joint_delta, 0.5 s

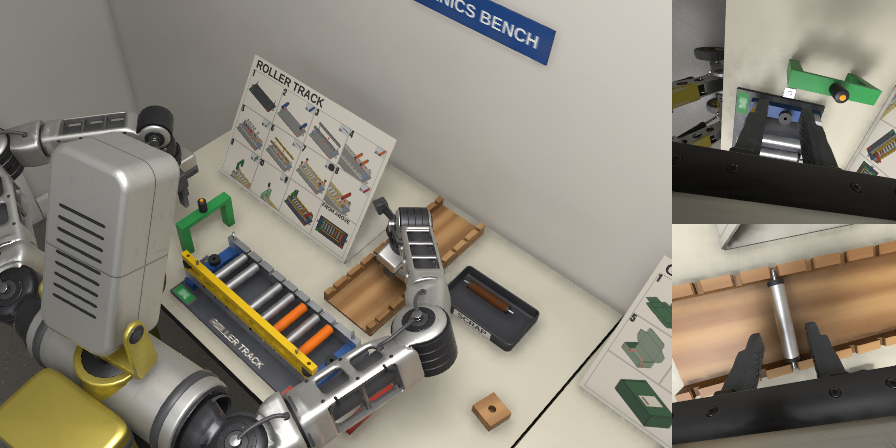R joints 99 27 -113 68 -72 56 134, 608 -143 69, 24 23 -94, 96 -16 21, 44. L joints 111 60 -100 110 -78 94 -51, 407 266 167, 0 0 -100, 98 -17 0, 32. Torso joints 362. Base. Camera -204 -545 1208, 55 37 -75, 57 -82 0

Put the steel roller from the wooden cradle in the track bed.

R454464497447492473486500
